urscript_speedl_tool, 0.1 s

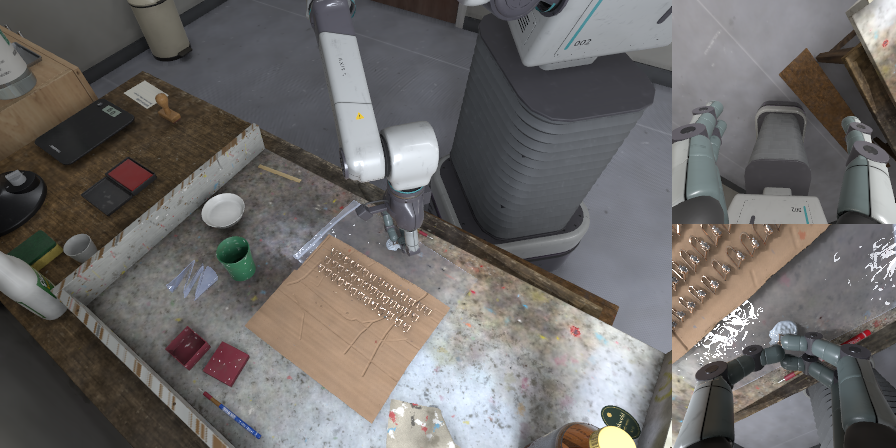R 76 662 441, 0 100 0, -31 -1 95, 0, tips 0 -8 129, 12 6 131, -12 3 130. L 612 401 418, 0 100 0, -99 0 -14, 126, tips 0 75 145, 12 -74 147, -12 -74 147. Camera 1428, -6 80 59, 100 7 0

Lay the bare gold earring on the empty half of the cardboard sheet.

speedl(in_tool([-0.007, 0.006, -0.057, 0.00, 0.00, 0.00]), a=5) # right
rq_move(255) # right
set_thumb([0.000, 0.000, 0.000]) # right
set_index([0.000, 0.000, 0.000]) # right
set_middle([0.000, 0.000, 0.000]) # right
speedl(in_tool([0.000, 0.000, 0.000, 0.00, 0.00, 0.00]), a=5) # left
rq_move(0) # left
set_thumb([0.000, 0.000, 0.000]) # left
set_index([0.000, 0.000, 0.000]) # left
set_middle([0.000, 0.000, 0.000]) # left
